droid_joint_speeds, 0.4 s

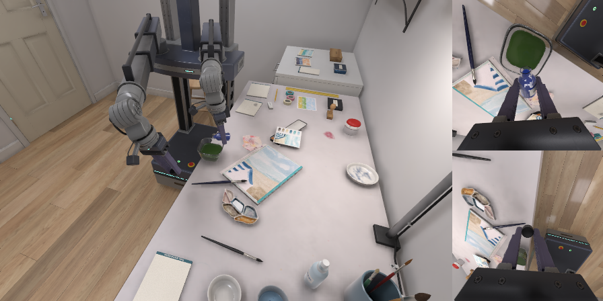R joints -29 205 224 20 -90 -152, 736 301 842, -17 30 -94, -1 -95 -30, 24. L joints 21 57 64 -9 -92 104, 513 392 830, -9 13 -99, -82 -58 0, 31. Torso joints 576. Camera 1134 611 1363, -70 -23 -67, -32 95 1

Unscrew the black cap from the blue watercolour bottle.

[0.00, 0.000, 0.000, 0.00, 0.00, 0.00, 1.00, -0.12, 0.007, 0.007, -0.27, -0.09, 0.10, 1.00, 0.000]
